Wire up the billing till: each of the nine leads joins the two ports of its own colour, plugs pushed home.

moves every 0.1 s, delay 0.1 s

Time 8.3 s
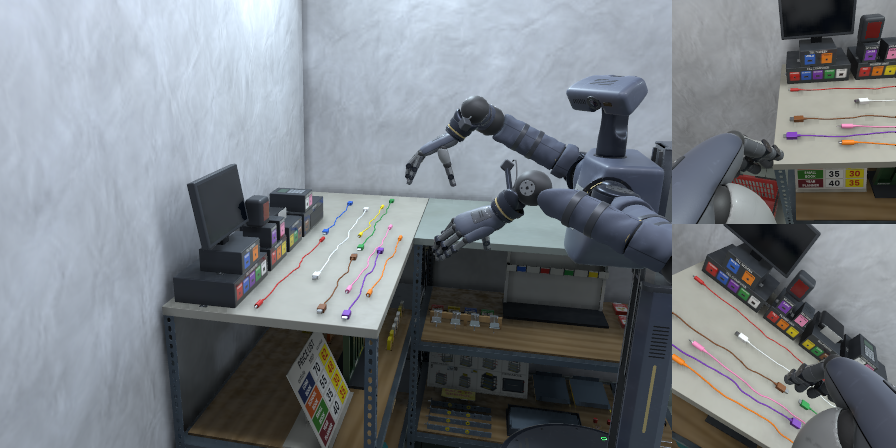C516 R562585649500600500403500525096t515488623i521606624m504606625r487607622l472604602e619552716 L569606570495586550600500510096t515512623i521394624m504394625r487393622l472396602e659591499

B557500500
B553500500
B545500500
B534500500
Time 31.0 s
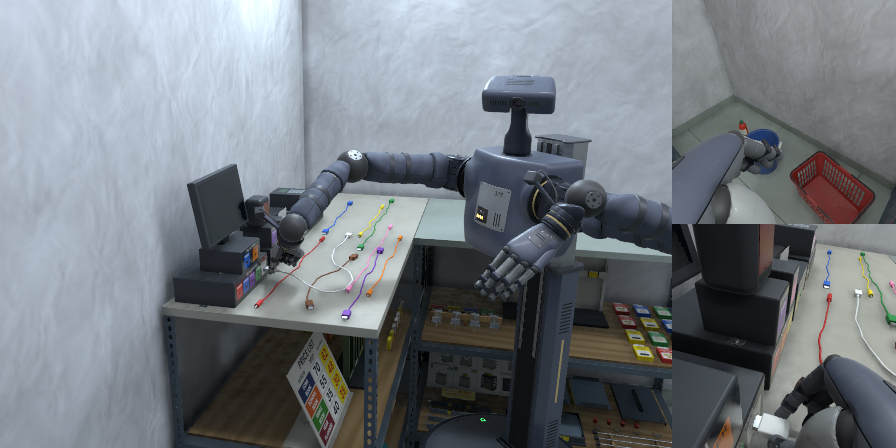C516 R455647644453587517531498595004t512534623i516561625m507545563r490543556l479541551e511580671 L581606523464586535570500572096t515512623i521394624m504394625r487393622l472396602e692591525

R487504501t509528488m500500499
R487504501t507528487
R488503501
R490502500
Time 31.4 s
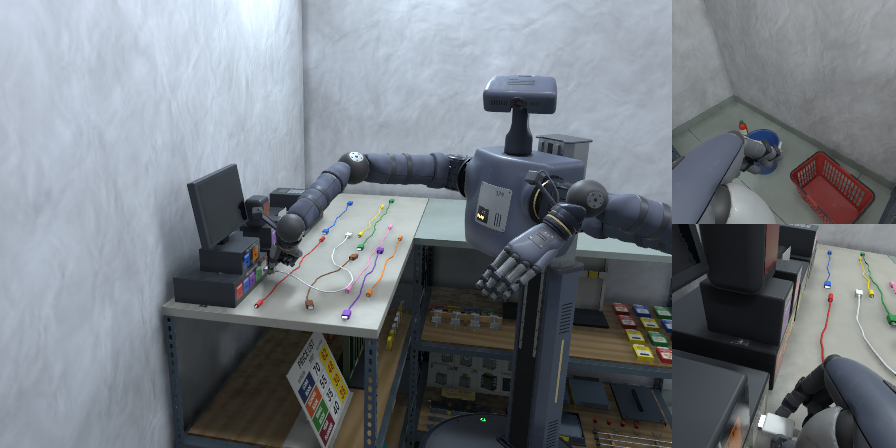C516 R454647643453587517531498595003t509536622i515563626m507545563r490543556l479541551e511581670 L581606523464586535570500572096t515512623i521394624m504394625r487393622l472396602e692591525

R494502501
R497501503
R497501503
hold
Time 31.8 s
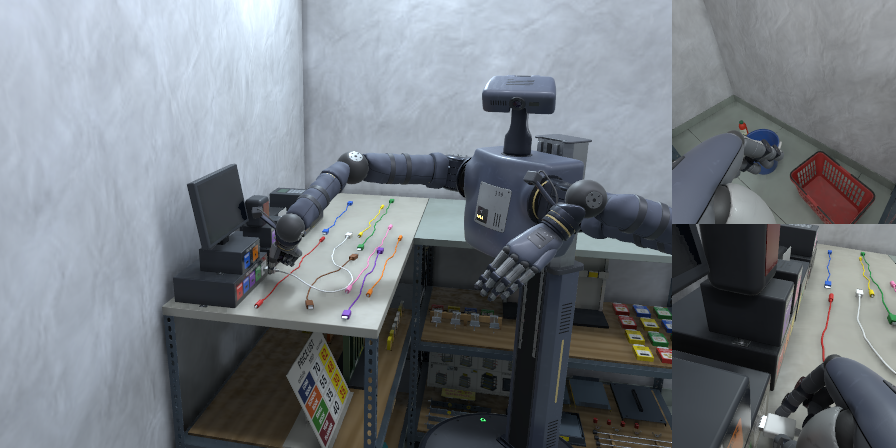C516 R454647644453587517531498595002t508537622i516563626m507545562r490543556l479541551e511580671 L580606523464586535570500572096t515512623i521394624m504394625r487393622l472396602e692591525

hold
R497501500t507520493i504473489
R498501500t502507498i501490497
R503501499500500500500t500499500i500501500
R510502498499501500500t500498500i500502500
